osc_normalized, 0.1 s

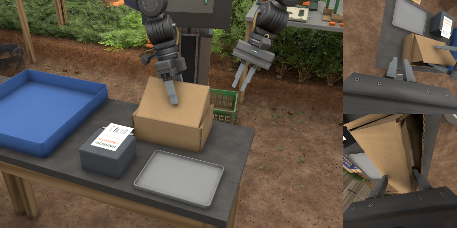R 569 27 130, 29 30 -91, -95 22 -23, 67. L 564 207 181, 35 -33 -88, -26 -93 25, 15. Base. Camera 1492 130 671, -83 -11 -55, -14 99 1

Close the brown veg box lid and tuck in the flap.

[-0.002, 0.001, -0.016, -0.005, -0.044, 0.001, -0.20, 0.000, 0.000, 0.000, 0.000, 0.000, 0.000, 0.72, 0.000, 0.000, 0.000]
